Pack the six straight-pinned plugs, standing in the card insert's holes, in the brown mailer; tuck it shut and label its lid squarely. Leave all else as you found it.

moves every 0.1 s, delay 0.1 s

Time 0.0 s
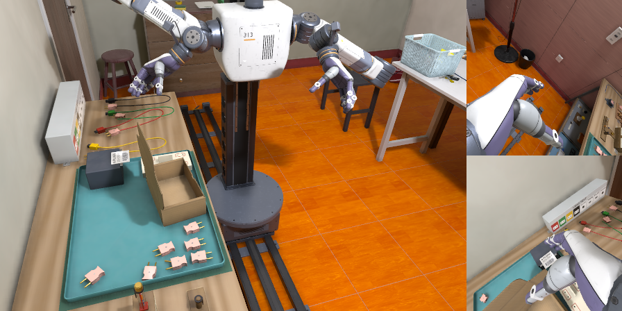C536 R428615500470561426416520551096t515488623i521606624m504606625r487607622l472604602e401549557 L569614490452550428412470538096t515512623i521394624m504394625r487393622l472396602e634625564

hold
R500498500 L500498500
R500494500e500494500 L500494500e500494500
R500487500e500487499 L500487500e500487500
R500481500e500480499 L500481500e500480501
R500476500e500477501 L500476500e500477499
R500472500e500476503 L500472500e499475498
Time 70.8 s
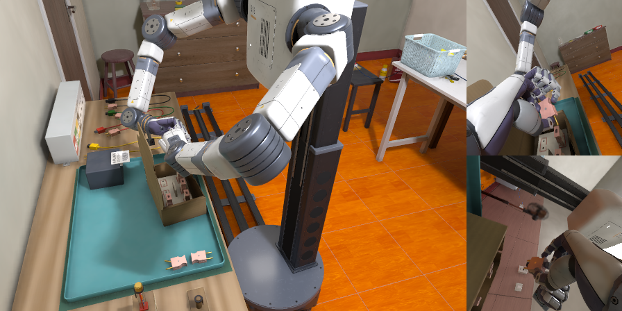C536 R454654480539515409591478536015t515525624i515568626m506543574r490540566l478539559e431590565 L456653476500584554543549424021t514477624i515429625m506455563r490457556l478458551e504582375

Rt500503500i500494500
Rt500504500i500499499 Lt502484496
Rt500504500
Rt500501500i501496499
Rt500505498i501489498m500500499r500500499l501500499
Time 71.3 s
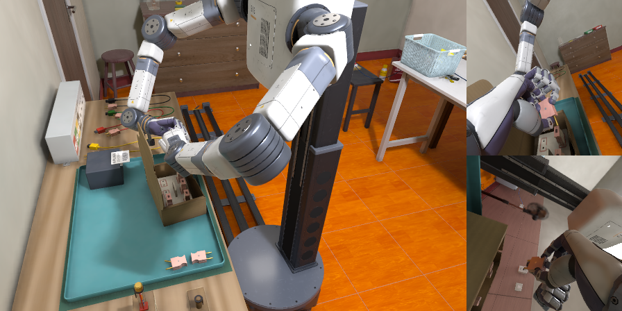C536 R454654480539515409591478536009t515529624i515564625m506543574r490540566l478539559e431590565 L456654476500584554543549424021t514477624i515429625m506455563r490457556l478458551e504582375

Rt501511496i503483495m500500497r500500497l501500497
Rt501516495i503481494
Rm500500497r500500497
Rm500500497r500500497l501500498
Rm500500497l501501498
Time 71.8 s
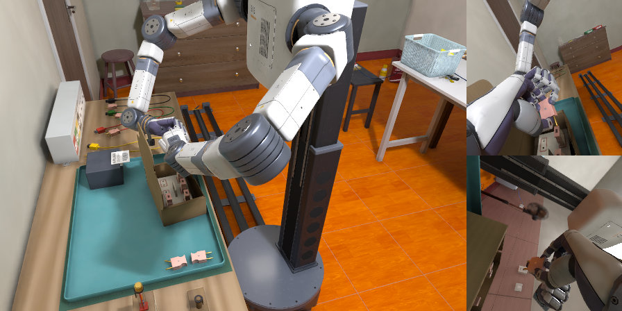C536 R455654480539515409591478536007t515530624i516561625m506544572r490540563l479539557e431590565 L456654476500584554543549424021t513477624i515428625m506455563r490457556l478458551e504582375

Rm500500497r500500497l500500498
Rt502515495m500500497r500500497l500500498 Lt502492499i501508499
Lt501500500i500501500
Rm500500497r500501497l500501498 Lt500502500i500498500
Lt500504500i500496500
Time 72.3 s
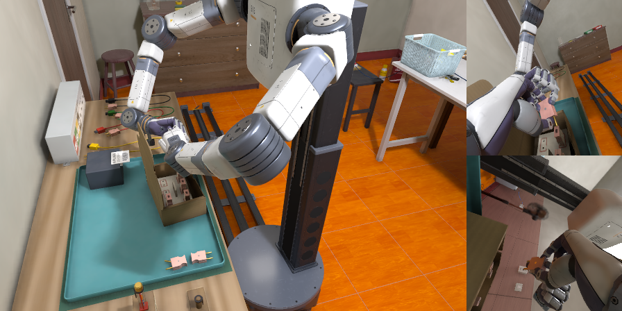C536 R455654480539515409591478536007t516531624i515561625m506544567r491540559l479540553e431590565 L456654476500584554543549424022t513478624i514427625m506455563r490457556l478458551e504582375

Rm500500497l500501498 Lt501508500i500492500m500501503r500501502l500501501
Rm500501498r499501499l500501499 Lt502509500m500501506r500500504l501502504
Lt503508500i500497500r500501504l500501503
Lt503505500m500500506r500503504l501502505
Rm500501499r500501499 Lt503503500m500500505r500502504l500500503
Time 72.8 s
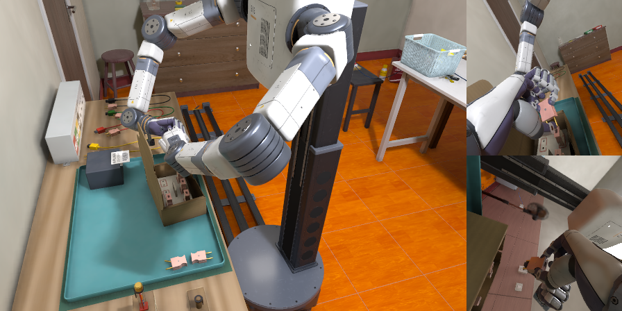C536 R454654480539515409591478536007t516530624i516561625m506545563r490542557l478541551e431590565 L456653476500584554543549424035t514488624i514420625m506456569r490459560l478460555e504582375

Lt502501500m500501505r500502504l500500503
R499501502502502500500 L500498497t501496500i501503500r500500504l501501503
R497503505506506498500 L501495491500500501500t500489499i501509499m500501500r500499501l501501501
R497504506509510497500 L503495483498500502500t501483498i502514498m500500497r500499498l501500498
R499503502511513497500e501492518 L506500478496501503500t501482497i502516497m500500497r500500497
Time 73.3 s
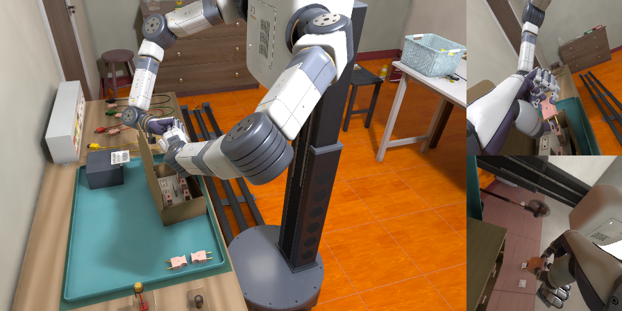C536 R453655481535519408592474530008t516530624i516561625m506546563r490542556l478542551e432590567 L456652473500584554543549424026t516482624i515426625m506457573r490460565l479461558e505581374

R501501498512515497500 L508505474495501504500t499504501i499494501m500500502r500500502l500500502
R501500495513516496500 L508509472494501504500m500500502r500500502l500500502
R502500494512516496500 L508511471493501504500m500500502r500500502
R502500494512517497500 L508513472492502505500m500499501r500500501l500500501
R502500494512517497500 L508513473492502505500t500502500i500499500
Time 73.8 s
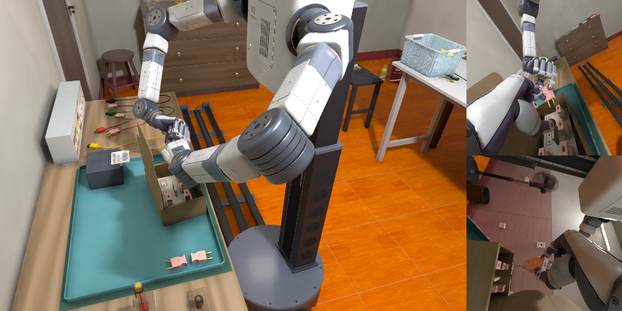C536 R453656479512537408594466498008t516530624i516561625m506546563r490542556l478542551e433586576 L460656459494589545538544419027t515482625i515423626m506457573r490460565l479460558e512576369

R503499494512516497500 L508513473492501505500m500500501
R503500493512516497500 L508513472492501505500t500494500i500503500
R502500492512516497500e502495509 L509512472492501505500t501488499i501509499m500500499r500500499l501500499
R502500492512517497500 L508511471491502506500t500496500i500504500m500499500r500500501l501500500
R501500491512516497500 L508510472491502506500t500501500i500501500m500500501
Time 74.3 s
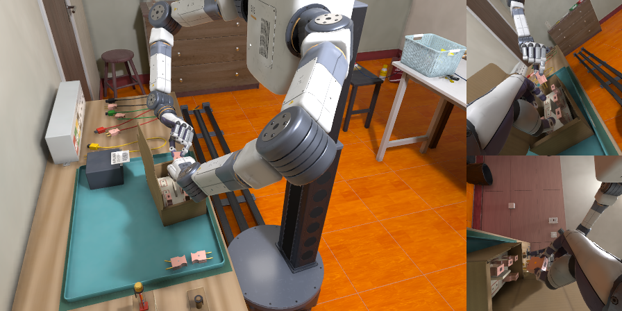C536 R453657476489556418586464464008t516530624i516561625m506546563r490542556l478542551e435583583 L464662445486593533532536412019t515476624i515428625m506456574r490460565l479461559e519573366

R500501491512516497500 L508510472492501505500m500500501r500500501
R499502490513516497500 L509509471492501505500
R499502490513516497500 L509509470492502505500
R498502489513516497500 L508508471492502505500
R496502488513516497500 L508508471492501505500
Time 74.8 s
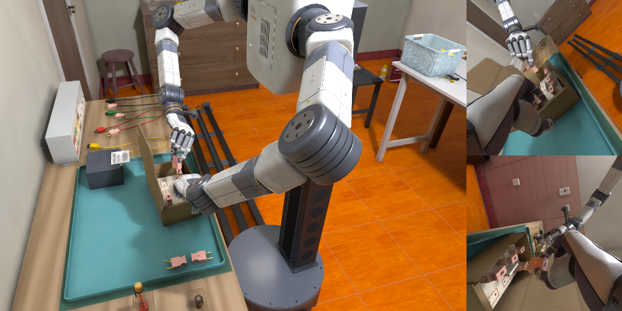C536 R452658472472573438570471435008t516530624i516561625m506546563r490542556l478542551e437586586 L467667430478595520527526407023t515479624i515427625m506456574r490460566l479461559e527570363

R494503487513516497500 L508508471493501506500
R492505487513515496500 L509509471494501505500
R491506486513515496500 L508510472494501504500
R489509484513515496500 L507511475495501504500
R487513484513514496500 L505512481496501503500
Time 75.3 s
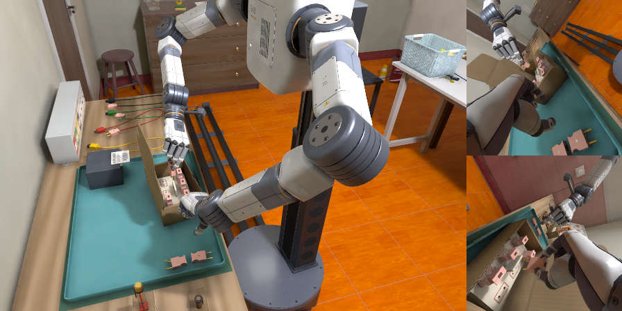C536 R448661466465587465548485413008t516530624i516561625m506546563r490542556l478542551e439595581 L471672415469595509523517404023t515479624i515427625m506456574r490460566l479461559e537570361

R487517486511511496500 L504512486497500502500
R489520489508508497500 L502511492
R493517494505505498500 L501509496
R497509498 L500505499
hold
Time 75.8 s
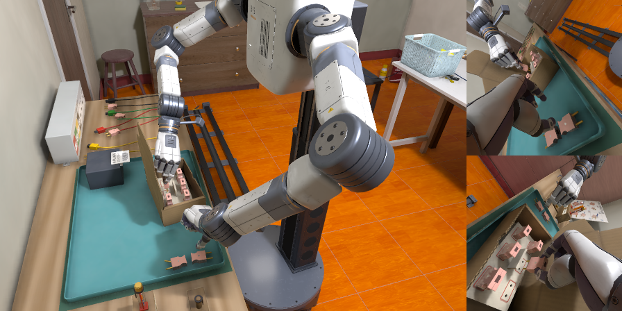C536 R443670461466593484533496406008t516530624i516561625m506546563r490542556l478542551e438601569 L472677409467594507522514404023t515479624i515427625m506456574r490460566l479461559e540573361

R500500500
hold
hold
R500503499500499501500t500515496r500501500 L500502500
R501505499499498503500 L500504500
R501506499 L500505500500501500500
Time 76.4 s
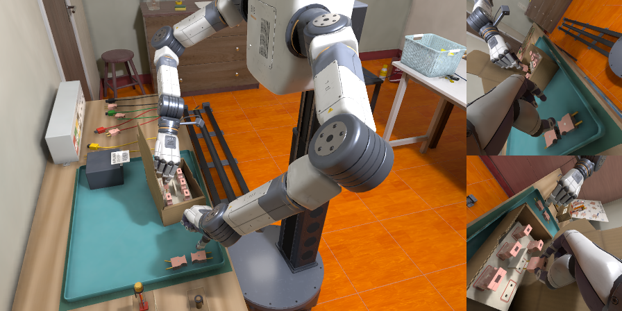C536 R443670461466593484533496406008t516530624i516561625m506546563r490542556l478542551e438601568 L472677409467594507522514404023t515479624i515427625m506456574r490460566l479461559e539573361

R500506500 L500506500
R499506500 L501506501
R500507500 L501506501
R500506500 L500505500499500500500
R500506500 L500506500
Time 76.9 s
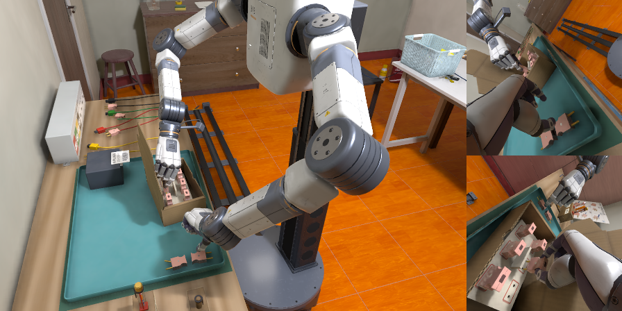C536 R443674461464592483535496406008t515530624i516561625m506546563r490543556l478542551e439603568 L472681410467594507521514403023t515479624i515427625m506456574r490460566l479461559e538576362

R500506500 L500506500
R500507500 L500506500
R500506500 L500505500
R500506500 L500505500
R500505500 L500505500
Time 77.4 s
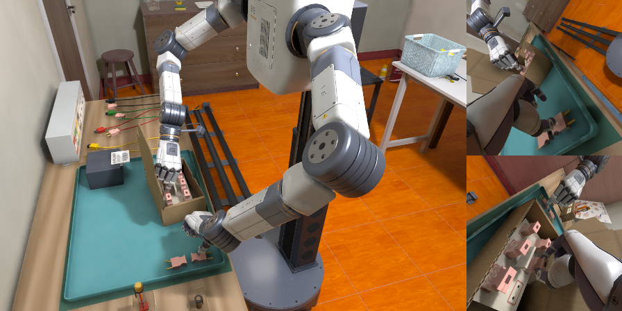C536 R443676461464592483535496406008t515530624i516561625m506546563r490543556l478542551e440605568 L472683410467594506521514403023t515479624i515427625m506456574r490460566l479461559e538577362

hold
hold
R500500500
hold
Rt502513497i502487496
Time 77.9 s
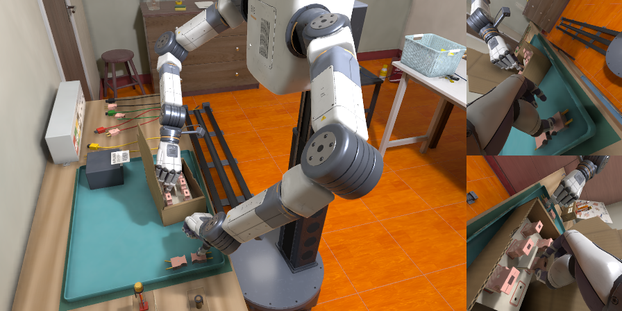C536 R443678461464592483535496406008t515530624i516561625m506546563r490543556l478542551e440605567 L472684410467594506521514403023t515479624i515427625m506456574r490460566l479461559e537578362

Rt501505499i501495499 L500502499
Rt500499500i500501500 L500504499
Rt500497500i500503500 L500504501
Rt500495500i500504500 L501504503
Rt500492500i500508500m500500503r500500503l500499503 L501504505t501502500
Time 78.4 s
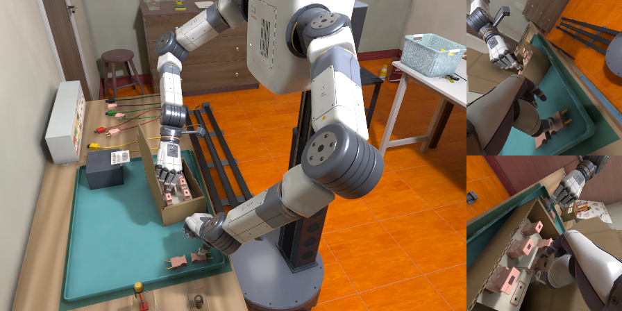C536 R443678461464592483535496406012t515528624i516564626m506546563r490543556l478542551e440605567 L473685410467594506521513403023t514479624i515427625m506456574r490460566l479461559e537579362

R499500500t500494500m500498506r500500504 L501504506t502501500
R499494500t500498500m500500506r500499503l501497504 L501504506
R500486500m500500506r500498506l501499504 L501503506t505498501
R500482499m500500505l500499504 L501500504t506496501
R500481499m500500502r500500503 L501497501
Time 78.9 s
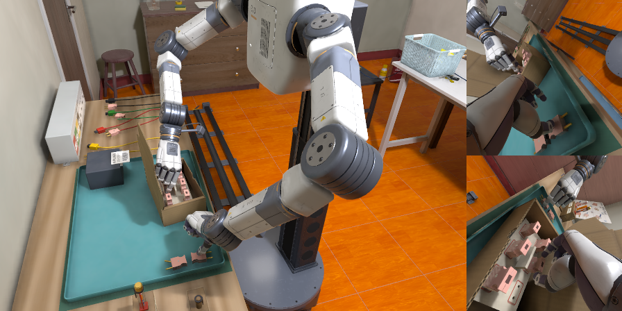C536 R443674461464592483535496406021t515522624i516571626m506545570r490541562l479539556e439603568 L473685412467594505521513403025t512481624i515427625m506456574r490460566l479461559e537579362

R499482499m500500502r500500502l500500502 L503498495498500499500t505498500
R499481500m500500502 L506500490493500499500
R500482500m500499503l501500501 L508502488491500498500t499500500
R500482500m500499501r500499501 L507503489491500498500t498501500
R501489500m500499501 L504502492494500499500
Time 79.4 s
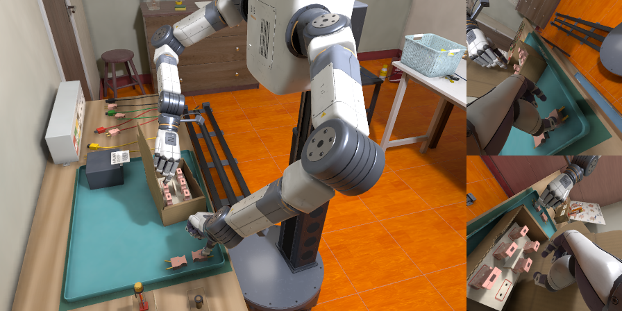C536 R443666461464592483535496406020t515523624i516571626m507544574r490541565l479539559e437600569 L475685409469595498521505402022t518479625i515427625m506456574r490460566l479461559e537575362

R500495500 Lt498501500
Lt499500500
R500500500
hold
L500501499
L499505497
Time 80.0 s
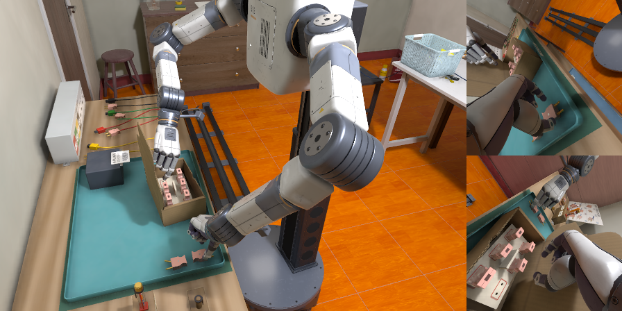C536 R443663461464592483535496406020t515523624i516571626m507543575r490540566l479539559e436598569 L476685406469595493521500402023t515480625i515427625m506456574r490460566l479461559e536573361

L499507495
L499508496500499500500
L500507498
L500505500
L500503500
